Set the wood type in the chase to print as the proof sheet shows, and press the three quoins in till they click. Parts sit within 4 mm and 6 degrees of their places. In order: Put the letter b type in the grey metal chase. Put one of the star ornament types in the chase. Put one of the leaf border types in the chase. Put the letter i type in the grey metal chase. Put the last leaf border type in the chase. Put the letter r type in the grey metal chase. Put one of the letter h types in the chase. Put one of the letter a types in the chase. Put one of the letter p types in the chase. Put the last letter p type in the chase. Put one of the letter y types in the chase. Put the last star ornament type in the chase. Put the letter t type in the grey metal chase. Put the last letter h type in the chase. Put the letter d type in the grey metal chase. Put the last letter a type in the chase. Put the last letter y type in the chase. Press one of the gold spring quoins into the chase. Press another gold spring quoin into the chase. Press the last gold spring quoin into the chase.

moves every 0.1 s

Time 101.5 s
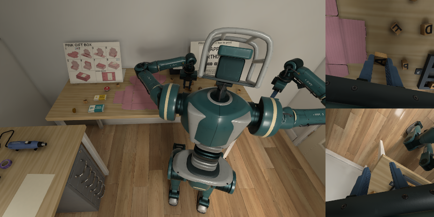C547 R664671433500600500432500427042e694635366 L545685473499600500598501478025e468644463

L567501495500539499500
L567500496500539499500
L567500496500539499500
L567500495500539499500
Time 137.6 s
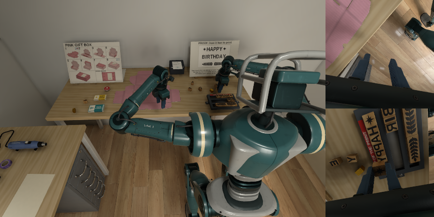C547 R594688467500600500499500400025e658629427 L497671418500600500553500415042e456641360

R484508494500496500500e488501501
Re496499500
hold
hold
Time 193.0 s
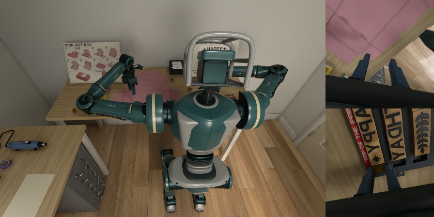C547 R585700466500600500502500400024e654633438 L451672447500600500553500415042e411641389

hold
hold
hold
R500498500500500500510
R500499500500500500508
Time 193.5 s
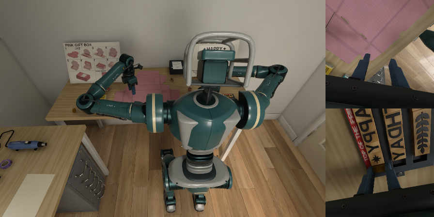C547 R585700466500600500502500400024e654633438 L451671447500600500553500415042e411641389

R500494500e498494500
R501488501
R505481509500502500500
R512478519500505500509
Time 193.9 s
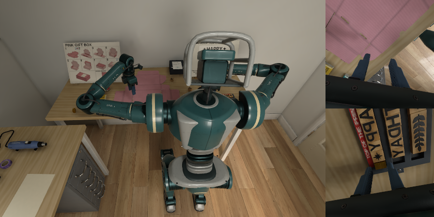C547 R586695467500600500501500400032e654630437 L451671447500600500553500415042e411641389

R521485535499509500500
R529495548499513500500
R533500554500514500500
R534500555500514500500
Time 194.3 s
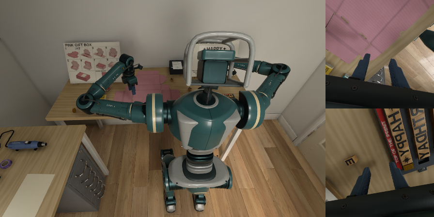C547 R597691485500600500485499401041e654630437 L451671447500600500553500415042e411641389

R533500555500514500500e489499509
R533501555501514500500e484501514
R533500555501514499500e479503517
R531502551501513499500
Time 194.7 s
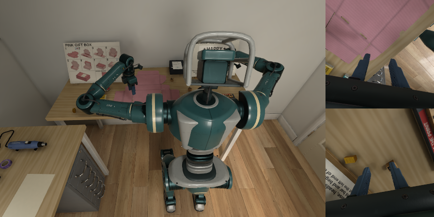C547 R612691507499600499465499406041e648631442 L451671447500600500553500415042e411641389

R524508540501510499500
R516512527501507500500
R508510513
hold
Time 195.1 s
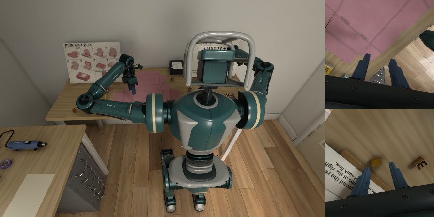C547 R619694519499600499455499411041e641634448 L451671447500600500553500415042e411641389

hold
R500500501
hold
R500500500
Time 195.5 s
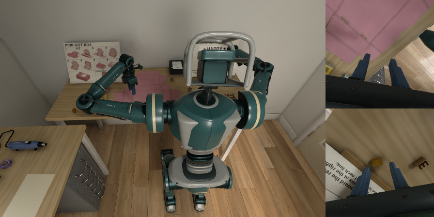C547 R620695519499600500455500411041e641634448 L451671447500600500553500415042e411641389

R500501500500500499497
R502504503
R502507505500499500500
R502510503
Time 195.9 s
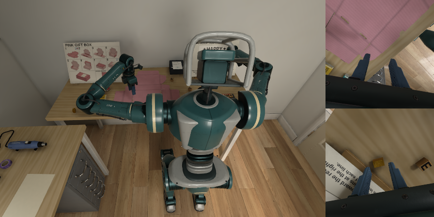C547 R620696520500600500456500410038e640635448 L451671447500600500553500415042e411641389

R500511501500499500496
R500512500
R500510500
R500506500
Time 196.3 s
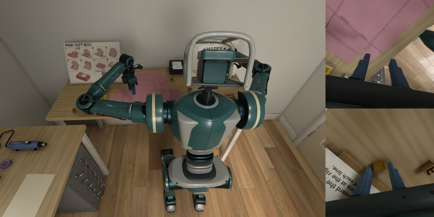C547 R620701521500600500456500410034e640637449 L451671447500600500553500415042e411641389

hold
hold
hold
R500500500500500500484
R500501500
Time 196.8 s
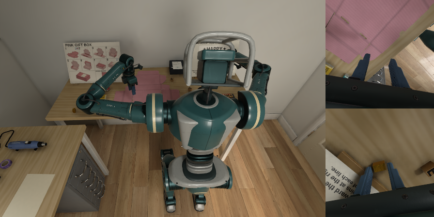C547 R620701521500600500456500410028e640638449 L451671447500600500553500415042e411641389

hold
hold
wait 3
R500499500
R500488500
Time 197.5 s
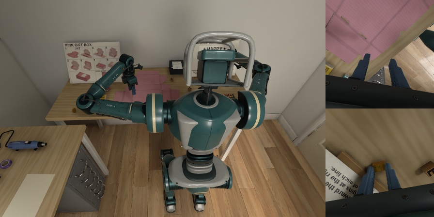C547 R620701521500600500456500410024e640638449 L451671447500600500553500415042e411641389

R499475499
R495467491500498500500
R490468480500496500500
R482480464500492500500
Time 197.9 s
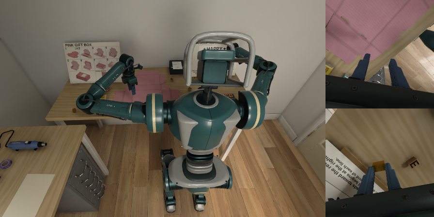C547 R617688515500600501460501408024e643632446 L451671447500600500553500415042e411641389

R475492451500489500500
R471499444499488500500e526494479
R471500443499488500500e520494482
R471501443499488500500e516496485
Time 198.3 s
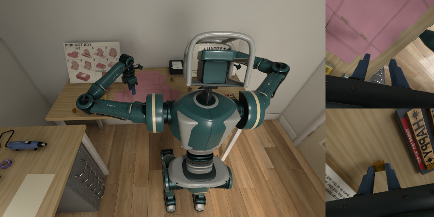C547 R605688492501600501477501403024e654629437 L451671447500600500553500415042e411641389

R471501442499488500500e512497488
R471500443499488501500e508497491
R471501443499487500500
R472501445499488500500
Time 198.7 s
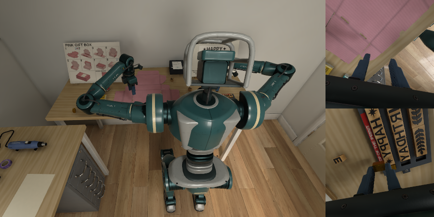C547 R592688469501600501495501400024e657628433 L451671447500600500553500415042e411641389

R474503449499489500500
R481510463499492501500
R488517478499495501500
R495514491
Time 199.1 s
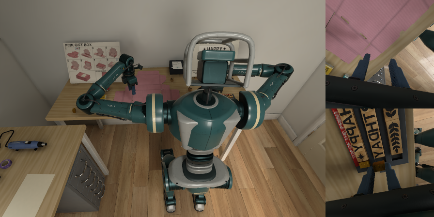C547 R585692455500600500505500400024e656628434 L451671447500600500553500415042e411641389

hold
hold
hold
R499502501
R499504501
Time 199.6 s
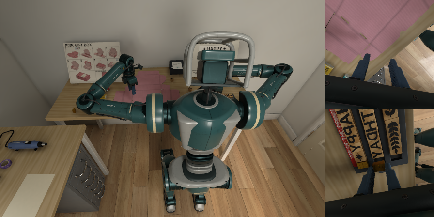C547 R584693455500600500505500400024e656629435 L451671447500600500553500415042e411641389

R500505501
R502504501
R503503500
R502503500
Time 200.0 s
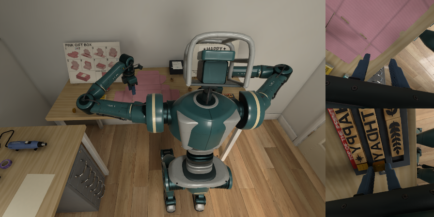C547 R585695456500600500505500400024e656630435 L451671447500600500553500415042e411641389

R501504500
R500507500
R500509500e497500502
R499510500
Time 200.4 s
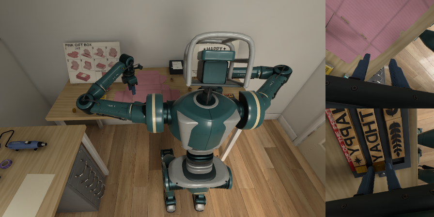C547 R585697455500600500505500400024e656631435 L451671447500600500553500415042e411641389

hold
hold
R500500501
hold
R500500501501500500490
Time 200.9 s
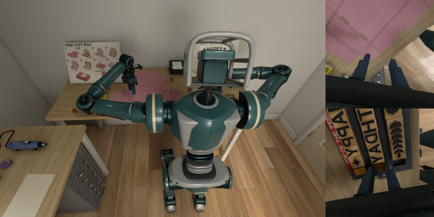C547 R585699455500600499505499400024e656631435 L451671447500600500553500415042e411641389

R500501501
R500503501
R500506501
R500509501
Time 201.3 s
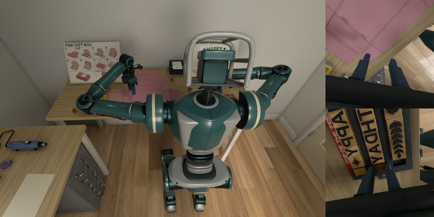C547 R585699455500600500505500400024e656631435 L451671447500600500553500415042e411641389

hold
R500508502
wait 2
R500502502
R500498502
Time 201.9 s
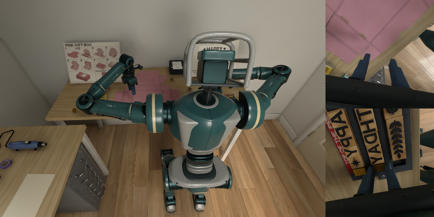C547 R585700455500600500505500400024e656631435 L451671447500600500553500415042e411641389

R500497502
hold
hold
hold
R500498501500500500510 L487503504500501500500
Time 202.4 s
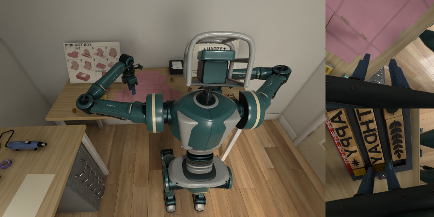C547 R585700455500600500505500400024e656632435 L451671447500600500553500415042e411641389

R500499501500500500508 L471505508
R500494500 L454508512500502500500
R501487499 L443510515500503500500
R508478499500503500500 L436511516500503500500
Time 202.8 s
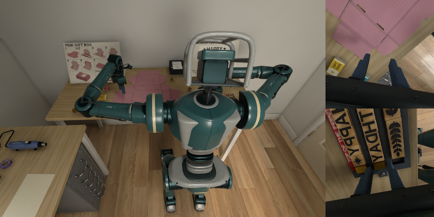C547 R585696455500600500504500400032e657630435 L431675454500600500550500414042e410642385

R519472500500506500510 L435512517500503501500
R536471501500512500500 L435512515500504501500
R550474502500516500500 L435511512500504501500
R557476502500518499500 L434511502500503501500
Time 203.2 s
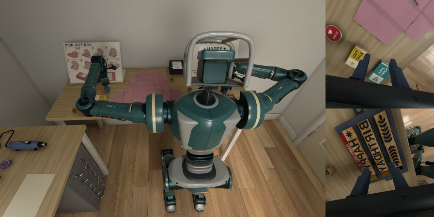C547 R602684455499600500486500401042e666630422 L404680460501600499546499411042e410643387

R558476502500519499500 L435511491501503501500
R557476502500519499500 L437512478501504501500
R554478501499518500500 L441511469500504501500
R544482501499514500500 L443510464500503501500
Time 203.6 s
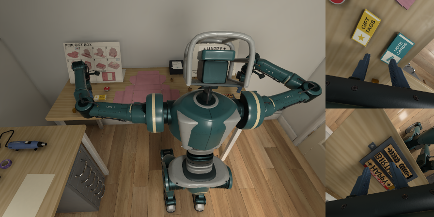C547 R625674455499600500460500408042e675635404 L378684451501600500541500409042e410643385

R533487501500511499500 L443510464500503501500
R518493501 L444511464500503501500
R506498501500502499500 L448512467500503500500
L461515475500503500500
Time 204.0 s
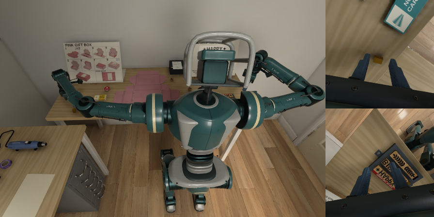C547 R631672455500600500454500411042e677636399 L355689437501600500538500407042e410643386

L477518486500502501500
L490513494
hold
hold
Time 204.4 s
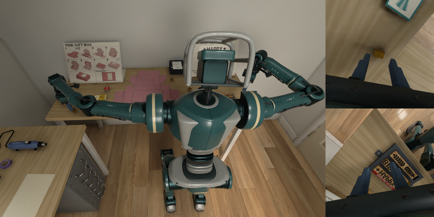C547 R631672455500600500454500411042e677636399 L351694435500600500536500407042e411644389

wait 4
L500500501
hold
hold
hold
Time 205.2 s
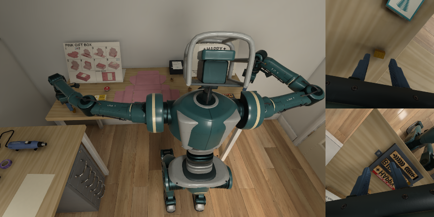C547 R631672455500600500454500411042e677636399 L351694435500600500537500407042e411644389

L499505501500503500497
L499511501500505500493
L499514501500504500500
L500513500
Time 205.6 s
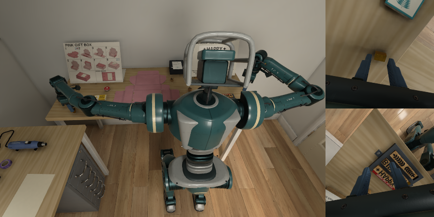C547 R631672455500600500454500411042e677636399 L351698436500600500532500405035e411645390

L500508500
hold
hold
L500501500500500500484
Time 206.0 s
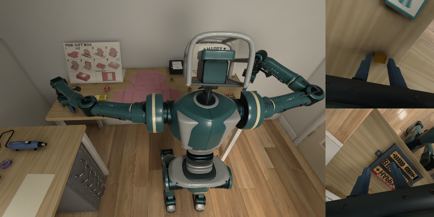C547 R631672455500600500454500411042e677636399 L351700435500600500532500405034e411646390

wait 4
L500501500500500500494
hold
L500498500
L500487500
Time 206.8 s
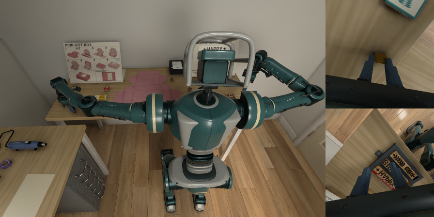C547 R631672455500600500454500411042e677636399 L351700435500600500532500405024e411646390

L502475501
L510468505
L520469511500501500500
L536480519
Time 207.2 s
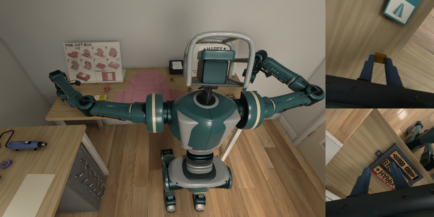C547 R631672455500600500454500411042e677636399 L354689437500600500532500405024e410643387

L549493525500502500500
L557500527500502499500
L558500528500502499500
L558500528500502499500
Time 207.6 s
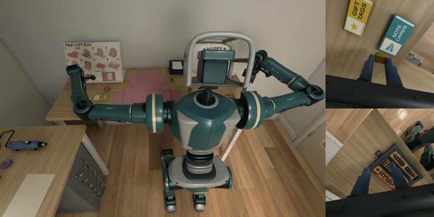C547 R631672455500600500454500411042e677636399 L377686448499600500529500404024e410643380

L558500528500502499500
L559500525500502499500
L561500519501502499500
L563500508501502499500
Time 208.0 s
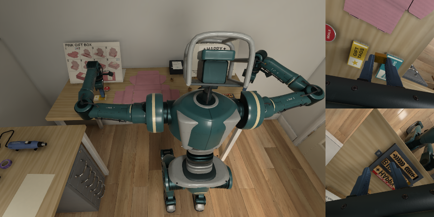C547 R631672455500600500454500411042e677636399 L402685457499600500526500403024e410643383

L563500498500502499500
L562499490500502499500
L561499484500502499500
L561499481500502498500
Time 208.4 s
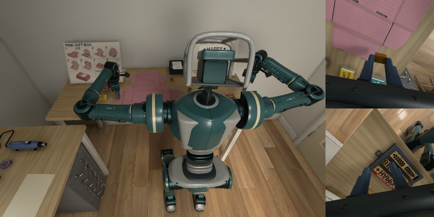C547 R631672455500600500454500411042e677636399 L428685452498600501523501403024e410643380

L561499481500502498500
L561499482500502499500
L558500482499502499500
L547500485
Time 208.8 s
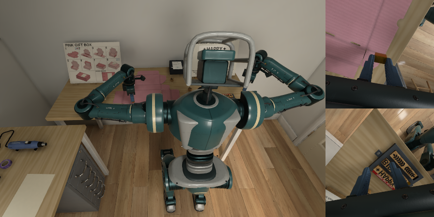C547 R631672455500600500454500411042e677636399 L453685443499600500520501402024e410644384

L534500490500501499500e501500515
L519499495
hold
hold
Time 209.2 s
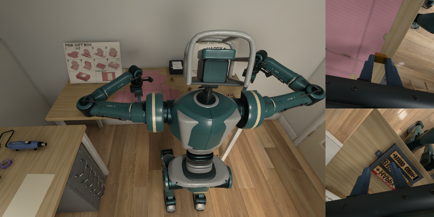C547 R631672455500600500454500411042e677636399 L462685440500600500519501402024e410644388

hold
L500500500 B500499499
B500494499
B499487499
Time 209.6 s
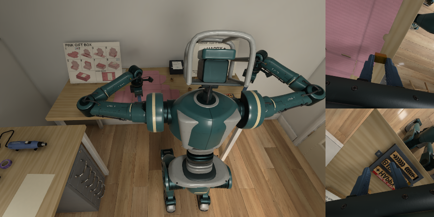C547 R632672455500600500454500411042e678636399 L463685441500600500519500402024e411644388

B499479498
B499476498
B500479498
B500486499
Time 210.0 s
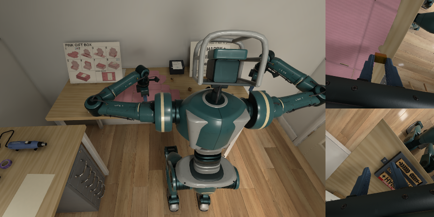C547 R642672455500600500453500412042e687636398 L473685441500600500519500402024e420644388

hold
hold
hold
hold
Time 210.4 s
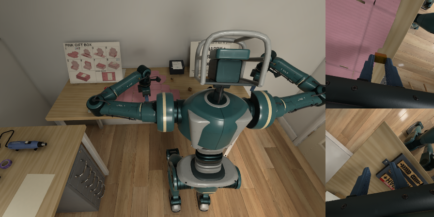C547 R643672455500600500453500412042e688636398 L474685441500600500518500402024e422644389

hold
L512500501
L526500502500501500500
L542500503500502500500
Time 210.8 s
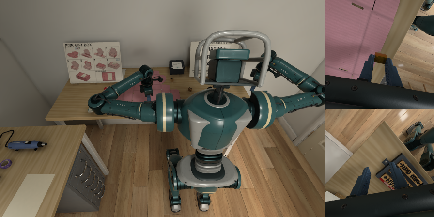C547 R643672455500600500453500412042e688636398 L479685441500600500518500402024e423645394

L553501504500502500500
L560501504500502500500
L562501504500502499500e533502564
L562500504500502499500e539492561
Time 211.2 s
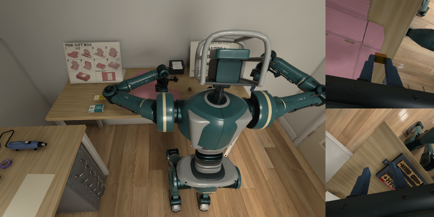C547 R643672455500600500453500412042e688635398 L503685442499600500515500401024e434649419

L561500504500502499500e544486556
L561501504500502499500e549488551
L562501504500502499500e553493546
L562501504500502499500e557496540
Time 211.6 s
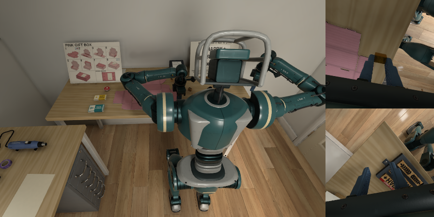C547 R643672455500600500453500412042e688636398 L529685443499600500512500401024e455644441

L562501504500502499500
L562500505500502499500
L562501505500502499500
L561501505501502499500
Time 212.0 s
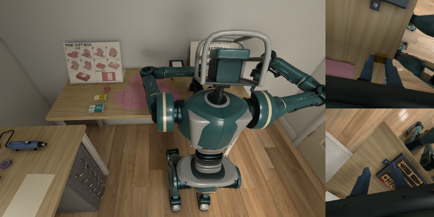C547 R643672455500600500453500412042e688635398 L555686444499600499509499400024e481643453

L561501504501502499500
L559501504500502499500
L554504505500502499500
L538511504501502499500
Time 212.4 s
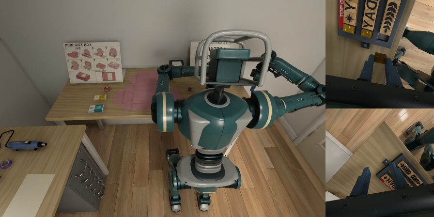C547 R643672455500600500453500412042e688635398 L579687444499600499506500400024e506642454

L521516503
L508512502
hold
hold
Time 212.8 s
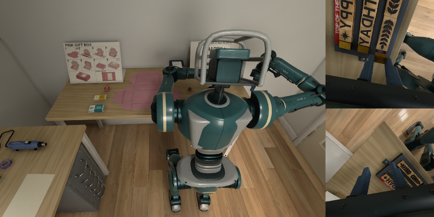C547 R643672455500600500453500412042e688636398 L585691445500600501505501400024e511644453

hold
hold
hold
L499500500
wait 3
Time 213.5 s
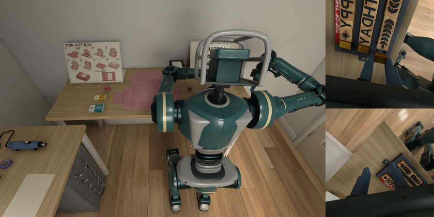C547 R643672455500600500453500412042e688636398 L585691445500600500505500400024e510644454

L500503499499501500500
L501506499
L502506500500501500500
L503505500
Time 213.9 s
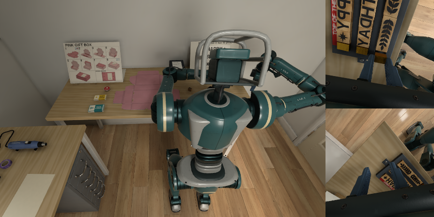C547 R643672455500600500453500412042e688636398 L585693445500600500504500400024e510645453

L503503500
L502503500
L501504500
L500507500
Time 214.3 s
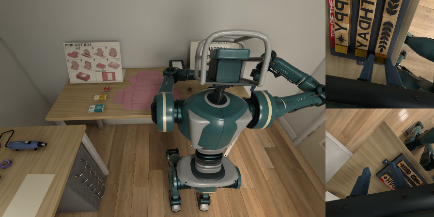C547 R643672455500600500453500412042e688636398 L586695445500600500504500400024e511646453

L500509500
L499510500
L499506500
hold
hold
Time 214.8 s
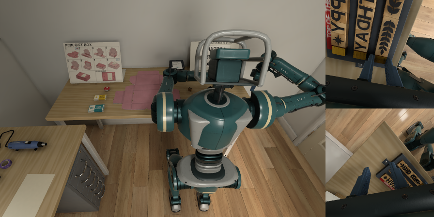C547 R643672455500600500453500412042e688635398 L586698445500600500504500400024e511647453

L500502500500500501490
L500503500
L500507500
L500510500
